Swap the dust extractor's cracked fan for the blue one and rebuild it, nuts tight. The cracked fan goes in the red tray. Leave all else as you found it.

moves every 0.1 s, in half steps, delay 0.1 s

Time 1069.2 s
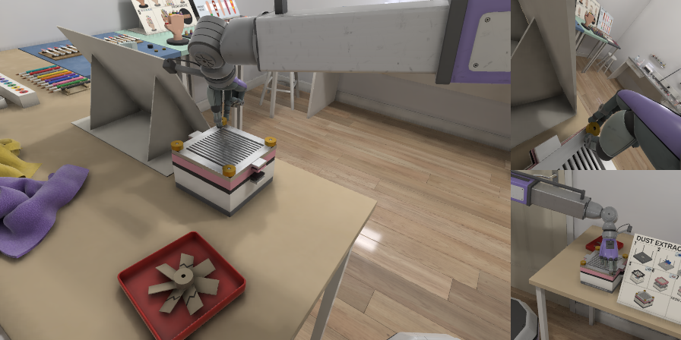C535 R483583421500600501515499599017t516531622i524562623m507564623r492528565l483531557e505529382

R503496498497432499500
R503498498500406500500t499500500m500501500
R502498499500398500500t499499500i499500500m500501500
R503498501498394501500t500495500i500504500m500505500
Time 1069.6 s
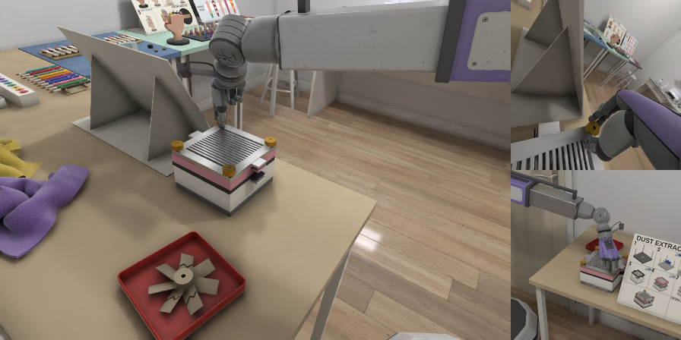C535 R483583420501600500475500597021t516529622i524565623m507566623r492528566l483531557e516529383

R503498501499394503500t500495500i500507499m500507499r500500503l500499505
R503496501500416504500i500507499r499502509l500501509
R502496503500458504500t499499500i500503499m500502499l500501507
Rm500499500l500501504
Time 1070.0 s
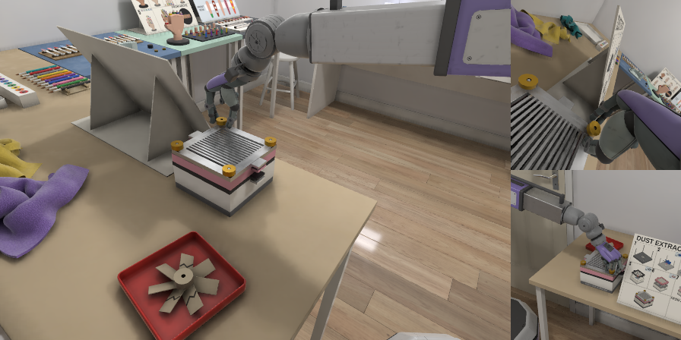C535 R483584420501600500418501557032t516524622i524571623m507572623r492529570l483530561e528529393

R501498502499498503500i500498500r500501503l500500502
Rr500501503l500500502
Rl500501502
Rt500504500m500497500l500501505
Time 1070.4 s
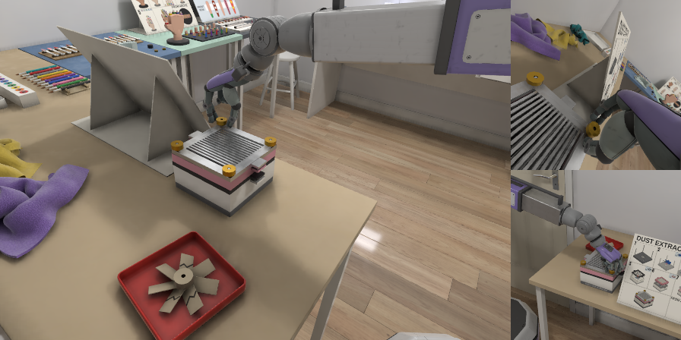C535 R483584421500600500415500553032t515524622i524571623m507571623r491531576l483531566e529529395

Rt500505500i500498500m500495500
Rt500505500
Rt500505500m500495500
Rt500499500i500498500m500495500
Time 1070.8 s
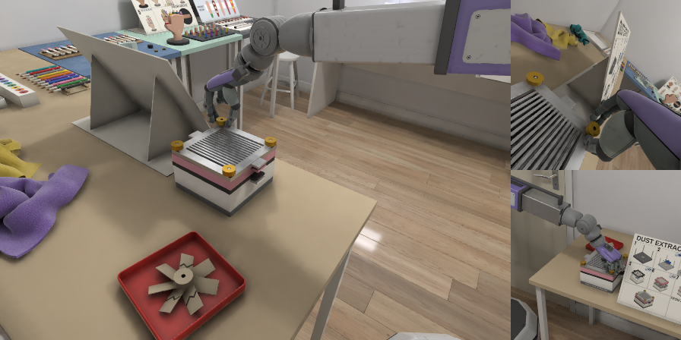C535 R483584421500600500415500553025t515528622i524569623m507567623r491531578l482532570e529529395

Rt500499500m500495500l500501501
Ri500498501m499500500
Ri500498501
Ri500496500
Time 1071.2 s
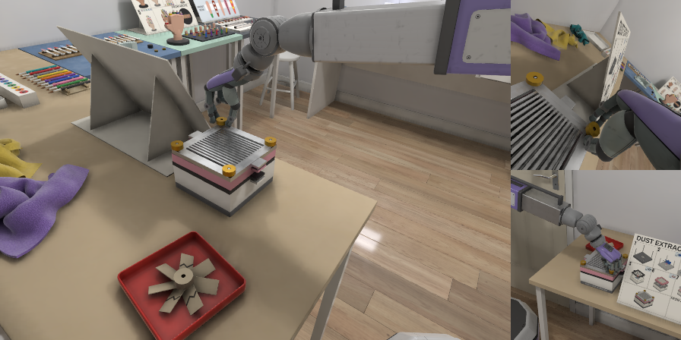C535 R483583421500600500415500553023t515528622i524567623m506565623r491531578l482532570e529529395

Ri500493499
Ri500493499
Rt500502500i500499500m500499500
Rt501508498i499497500m500496499r500500498l500500499
Rt501513496i499495499m500494498r500499496l501499496
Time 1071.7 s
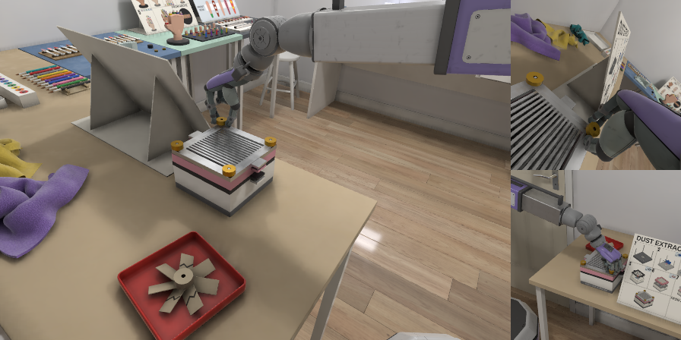C535 R483584421500600500415500553021t515528622i524563623m506565623r491531578l482532570e529529395

R502498499500522500500t501513495i499493498m500493497
R502498499500562500500t501514495i499492498m500493497r500499496l502499496
R502498499500590500500t502515495m500492497r500499496l502500496
R502498499502602499500t502516495i498491498m500490496r500499496l501500496
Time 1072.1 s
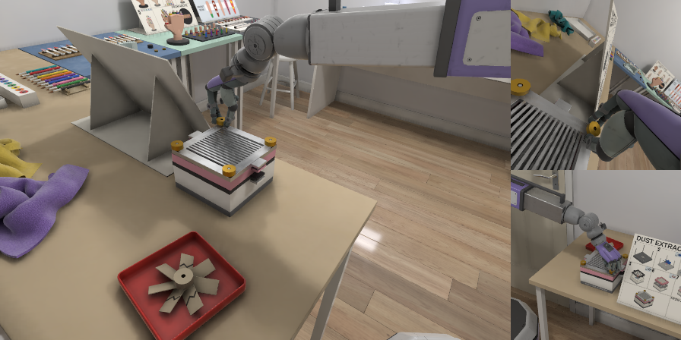C535 R483584420500600499433500575017t514531621i524562623m506564623r491530575l483531565e527529391

R503496501502608499500t503518494i498490498m499489496r500499496l501499496
R503496501502610499500t503518493i498489497m499488495r500499496l500499496
R503496501502590499500i498489497r500499496l500500496
R503496498502546499500r500499496
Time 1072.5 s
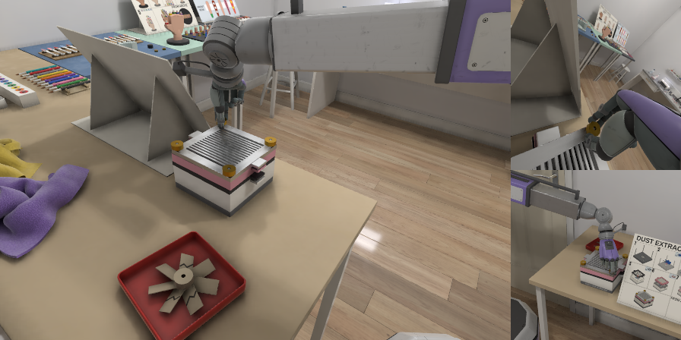C535 R483584421499600500510500600017t515531622i524562623m506564623r492529569l483530559e507529382

Rm500489496r500500496
Rr500500496l500500499
R503496501499500498500
Ri498488497m499489495r500500496
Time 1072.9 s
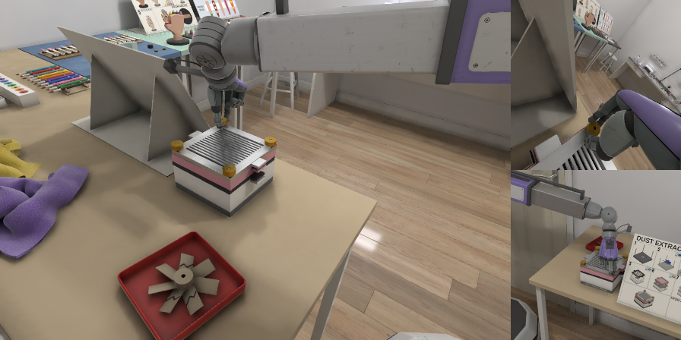C535 R483584421500600500515500599017t516531621i524563623m506564623r492529566l483531557e505529381

hold
R504496500500498500500t500510497i499493499m500494498r500500499
R504494500500494500500t500501500i500499500m501500500r500500501
R503494498500474500500t500499500i500501500m501501500
R502496499498438501500i500501500m500501500
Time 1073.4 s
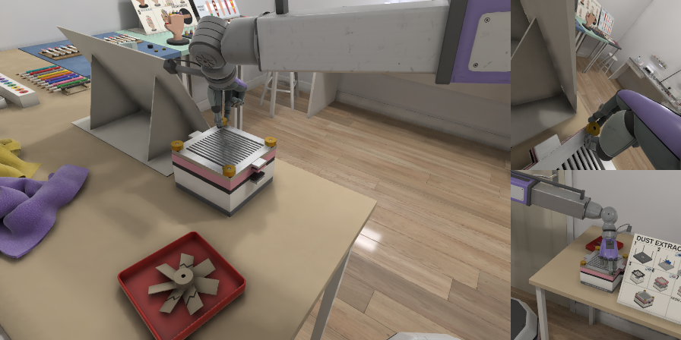C535 R483583421500600500512500599019t516530622i524563623m507565623r492528566l483531557e507529381

R503496501498408501500i500501500m500501500
R503498501500398500500t500499500m500501500
R503500501501396502500t500496500i500505500m500505500
R503498501499394503500t499495500i499507500m500505500r500501504l500500506
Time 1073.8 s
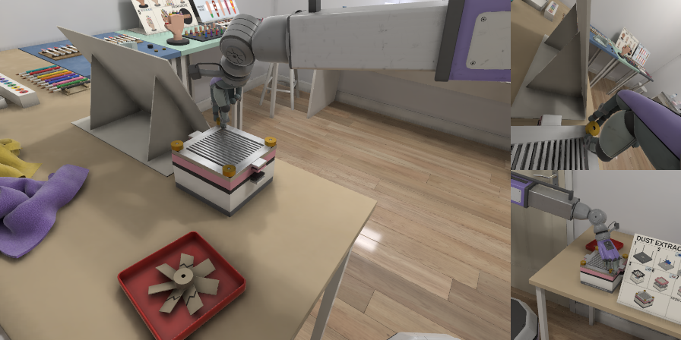C535 R483583420501600500458501591022t516529622i524566623m507566623r492529566l483531557e519529385

R503496501499414503500i499505499m500504499r500501506l500500505
R502496503500456504500l499501509
Rm500500499r500501503l500501505
Rm500499500r500501503
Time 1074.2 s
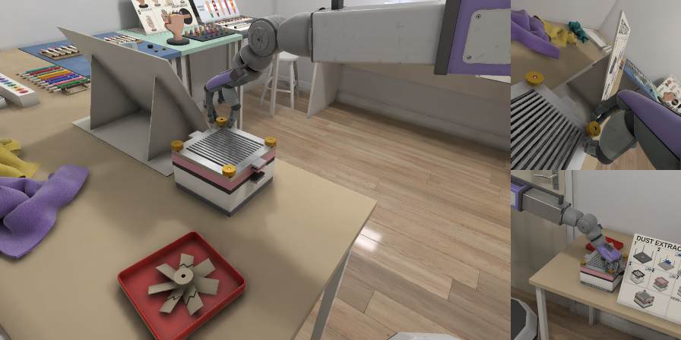C535 R483584420501600501416500554032t515525622i523571623m507571623r492529571l483531562e529529394

Rr499501503l500501502
Rt500503500m500498500r499501505l500501506
Rt500505500i500499500m500496500
Rm500496500
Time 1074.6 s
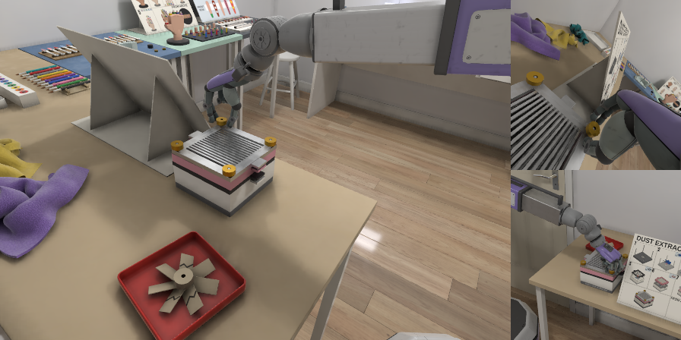C535 R483584421500600500415500553031t515525622i523571622m507570623r491531576l482532567e529529395

Rt500504500m500496500
Rt500504500i500499500m500496500
Rt500499500m500496500
Ri500499501m500496500
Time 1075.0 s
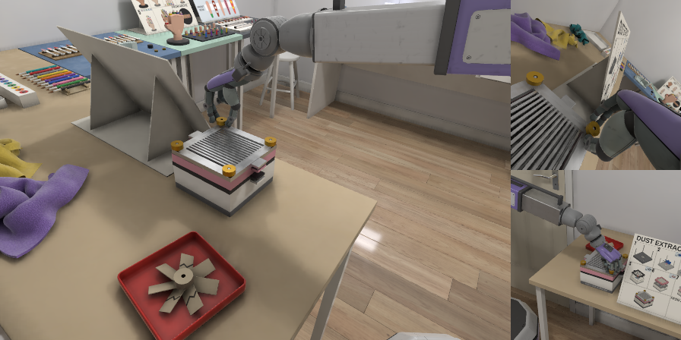C535 R483584421500600500415500553023t515529622i523570622m507565623r491531579l482532570e529529395

Ri500499501m500501500
Ri500498500
Ri500494500
Ri501493500
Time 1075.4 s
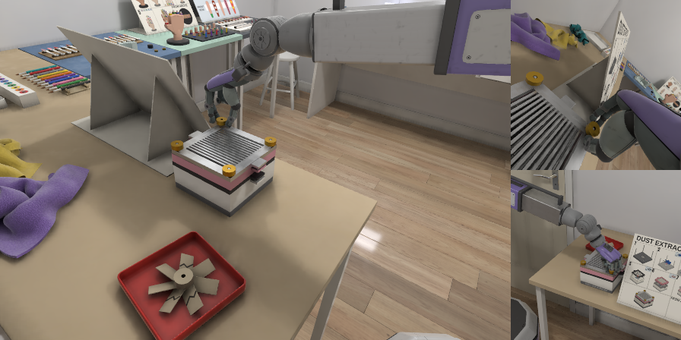C535 R483584421500600500415500553024t515527622i523568623m507565623r491531579l482532570e529529395

hold
Ri500498500
Rt500507498i499497499m500497499r500500498l500500499
Rt501510497i499495499m500495498r500499496l501499497
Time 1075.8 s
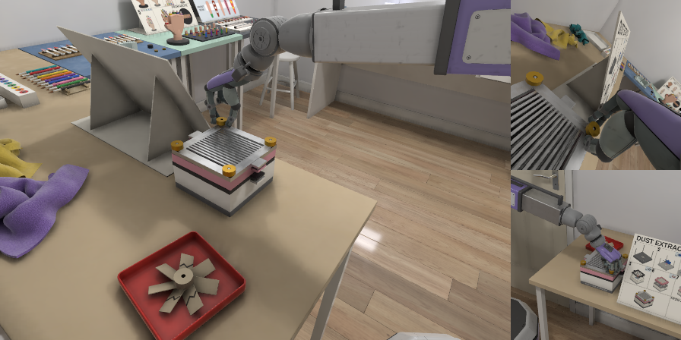C535 R483584421500600500415500553022t515527622i524564623m507566623r491531579l482532570e529529395

Rl502499496
R502498499500518500500t501510497i499493498m499495498r500499496l502499496
R502498499499556498500t501512496i499492498m499495498r500499496l502499496
R502498499499588498500t502514496i498492498m499494498r500499496l501499496
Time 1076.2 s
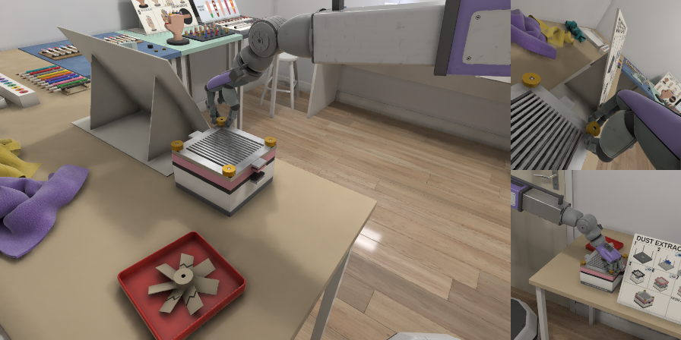C535 R483584421500600500421500562019t514530621i524563623m506564622r491530575l483531566e529529394

R502496499500602500500t503515495i498490498m500492497r500499496l501499496
R502496499503608501500t504517494i498489497m500491497r500499496l501500497
R503498501503606498500t503517494i498488497r500499496l500500497
R503496501503592498500r500499496
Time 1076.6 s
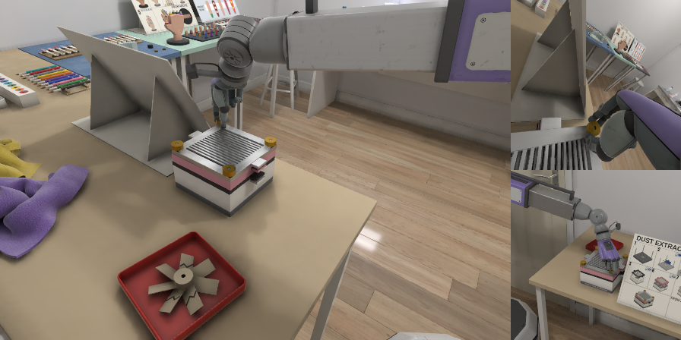C535 R483584421499600499483501599018t515531621i524563623m506564622r491529571l484530561e516529383

R502496499502552499500r500499496l500500498
Rr500500496l500501499
hold
Ri498488497r500500496l500501499
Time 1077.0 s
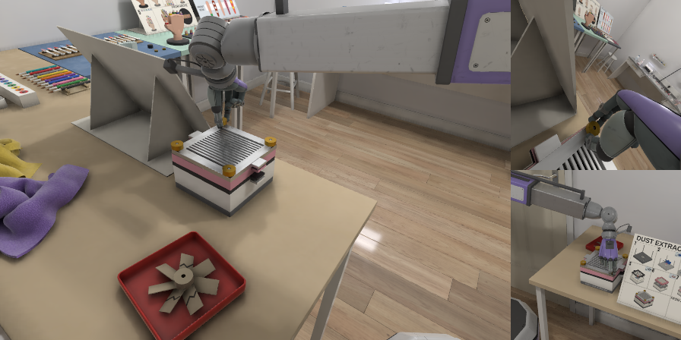C535 R483584421500600500516500599018t515531621i524563623m506564622r492528567l483530558e505529382

R503496501t502511497i499493499m500494498r500500498
R503496501500494500500t500502500i500499500m500499500r500500501l500499500
R503494501500476500500t500499500i500501500m500501500l500499501
R503496501498442501500
R502496499498412501500t500499500i500501500m500501500
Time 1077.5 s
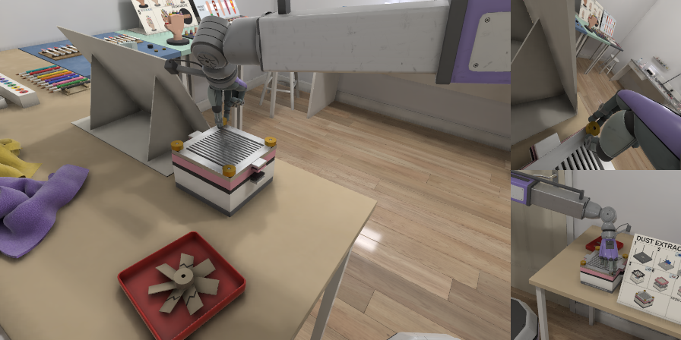C535 R483583421500600500508500600020t515530622i524565623m506565623r492528567l483530557e507529382

R502498499500398500500t500499500i500501500m500501500
R502500499501396502500t500496500i500504500m500504500
R503500501499394503500m500504499
R504496502499412503500t500498500i500503500
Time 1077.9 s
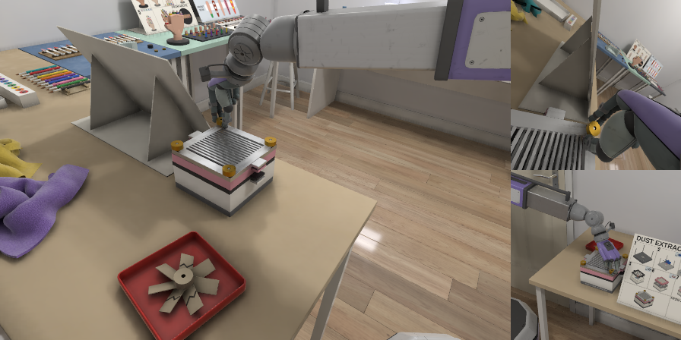C535 R483584420501600500443501582024t515528622i524567623m506567623r492528567l483530558e523529387

R502496503500452504500t500499500i500502500m500501500r500500503l500500502
Rr500501506l500501508
Rm500500501r500501506l500501507
Rt500499500r500502507l500501507
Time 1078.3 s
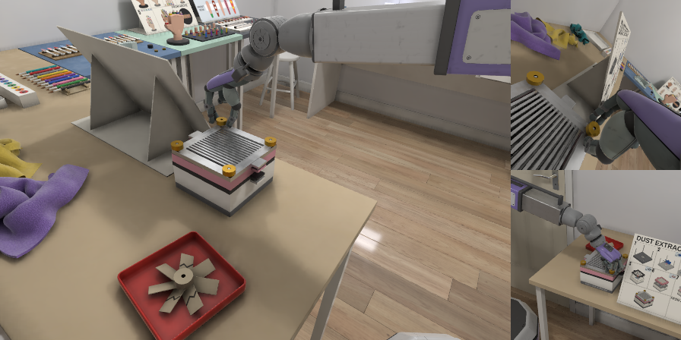C535 R483584421500600501415500553030t515526621i524570623m506570623r492529572l483530562e529529395

Rt500502500i500494499m500498500r500502505l499502507
Rt500504501i500492500m500495500
Rm500495500
Rt500504500i500495500m500495500
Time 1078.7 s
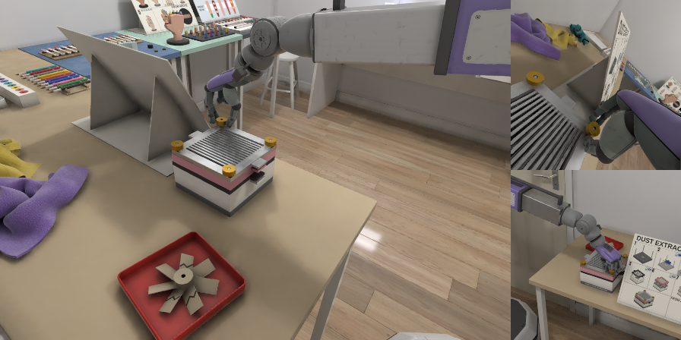C535 R483584421500600500415500553025t515527622i524566623m506568623r492531578l482532569e529529395

Rt500505500i500499500m500495500
Rt500503499i499498499m500498499
Rt501510497i499494499m500495498r500500498l501500499
Rt502516494i498491498m500492496r500499496l501499496
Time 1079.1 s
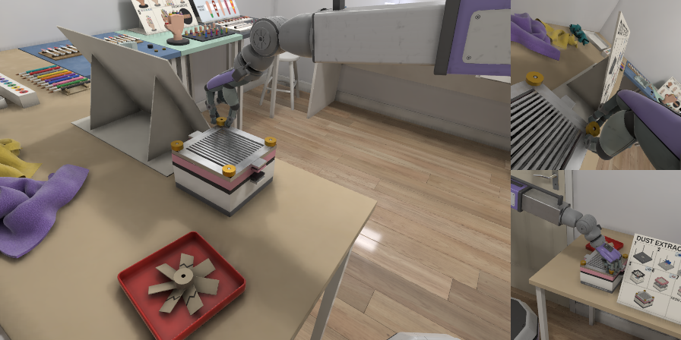C535 R483584421500600500415500553020t515530622i524564623m506565623r492531578l482532570e529529395

R502498499500514500500l502499496
R502498499499552498500i499491498m499491497r500499496l502499496
R502498499499586498500t502516495r500499496l502500496
R502498499500602500500t502518493i498489497m499489496r500499496l501499496
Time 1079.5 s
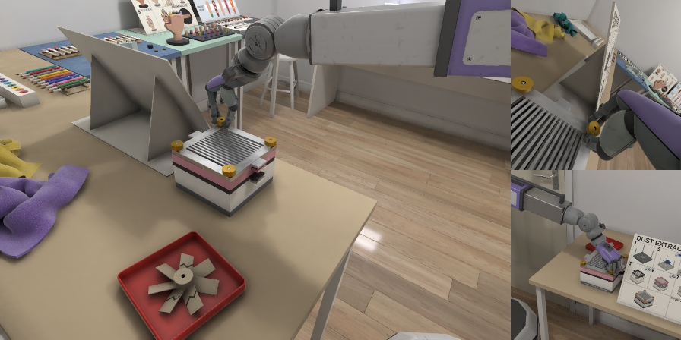C535 R483584421500600499438501578017t514532622i525562623m506564623r492530573l483531564e524529388

R502498499503606501500t503520492i497489497m500489495r500499496l501499496
R503496501502608499500i497488497r500499496l500499496
R503496501502594499500r500499496
R503496501502556499500t503519493m500489496r500499496l500500498
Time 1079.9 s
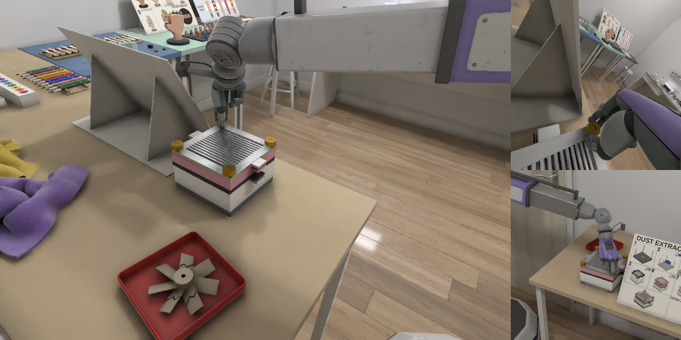C535 R483584421499600499500501600016t514532622i524563623m506564622r492529569l484530560e512529382

R502496499501520497500r500499496l500501498
hold
hold
R504496500500496500500t502513495i499492498m500493497r500500499
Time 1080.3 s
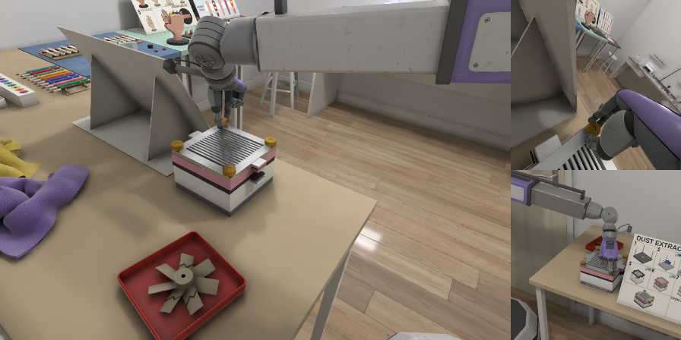C535 R483584421500600500516500599016t514532622i524562623m506564623r492528566l483531557e505529382

R504494500500486500500t501503499i500498499m500498499r500500501
R503494501500452500500t500499500i500501500m500501500l500500501
R502496499498416501500
R503496498498400501500t499500500i499501500m500501500
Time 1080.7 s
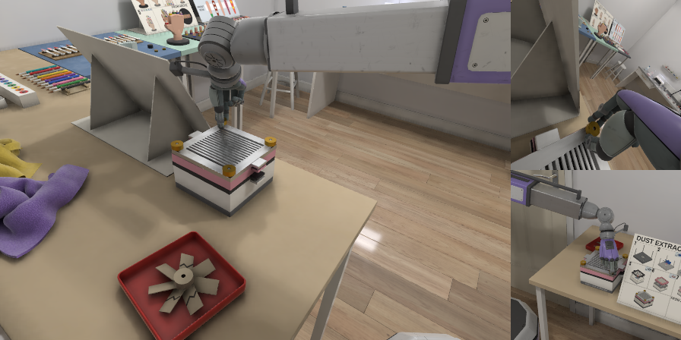C535 R483584421501600500492500600020t515530622i525563623m506565623r492528567l483531557e509529382

R503498501501396502500t499499500i499501500m500501500
R502498499501396502500t499496500i499503500m500503500
R503498501499402503500t500493500i500508500m500506500r500500503l500500502
R502496503500436504500t500495500i500507499m500506500r500500504l500500508
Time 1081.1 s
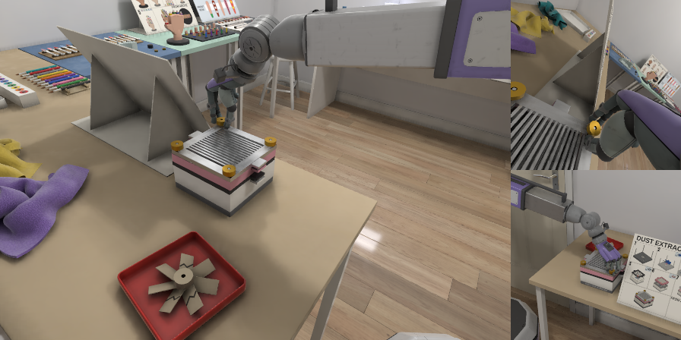C535 R483584420502600500426501568025t514528622i524567623m506568623r492528567l483531558e525529389

R502496503500476504500t501498500i500504500r499502506l500500506
Ri500499500m501500500r499503506l499501506
Rr499502505l499501505
Rt500503500m500497500r500502505l500502507
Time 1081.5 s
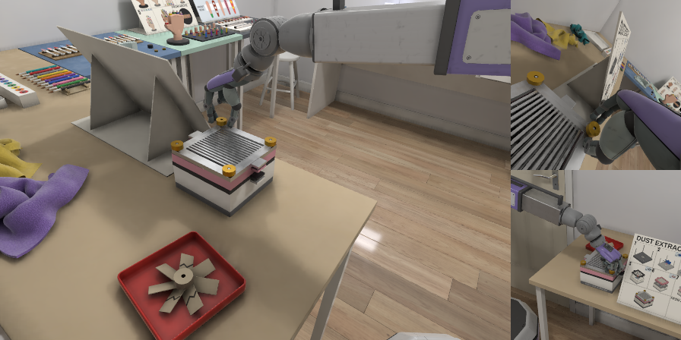C535 R483584421500600500415500553033t515524622i524571623m506572623r491530574l482531565e529529395

Rt500505500i500496500m500495500r500501503l500501505
Rt500505500i500494500m500494500
Rt500505500i500493500m500494500
Rt500504500i500493499m500494500
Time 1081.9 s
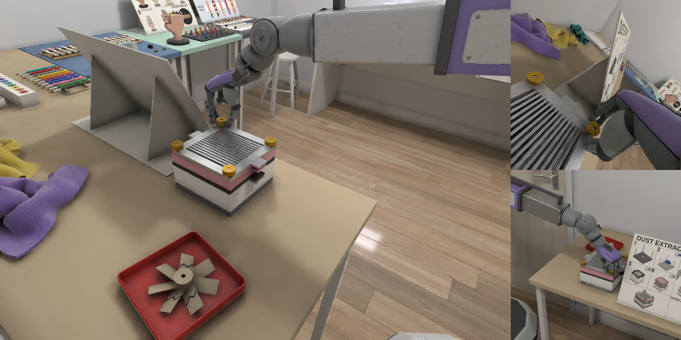C535 R483584421500600500415500553023t515529622i524566623m506567623r491531578l482532570e529529395

Rt500504500i500494499m500499500
Rt500504499i499497500m500497499
R502498499t501512496i499495499m500493497r500499497l501500498
Rt502515494i498493498m499490496r500499496l501499496
Ri499492498r500499496l502499496
R503498501500506500500t502515494i499492498m499490496r500499496l502499496
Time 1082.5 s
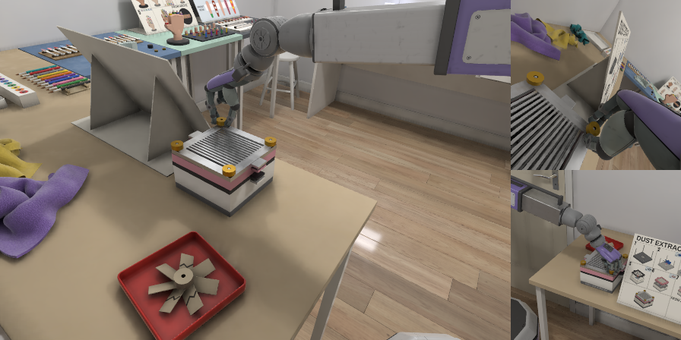C535 R483584421500600500415500553018t515531622i524563623m506564623r491531576l482532567e529529395

R503498501500540500500t502515495r500499496l502500496
R502498499499578498500m500491497r500499496l501499496
R502498499500600500500t501516495i498491498m500490497r500499496l501499496
R502498499502608499500t502517494i498490498m500489496r500499496l500499496
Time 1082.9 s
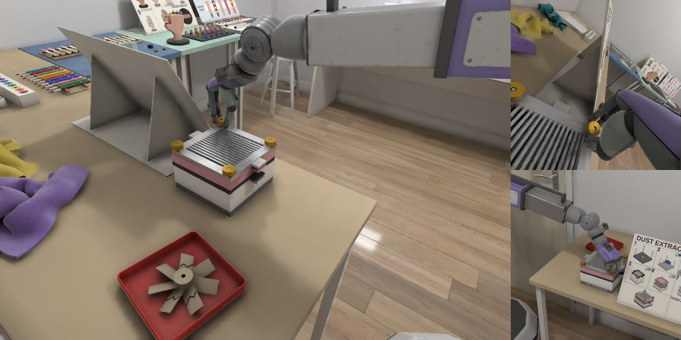C535 R483584421500600499440501580017t515532622i524563623m506564623r492529572l484531562e526529389

R502498499502608499500t502519493i498489497m500487495r500499496
R503498501502602499500t503520493i498488497r500499496
R503496501502568499500t503520492r500499496l500501499
Rr500500496l500501499
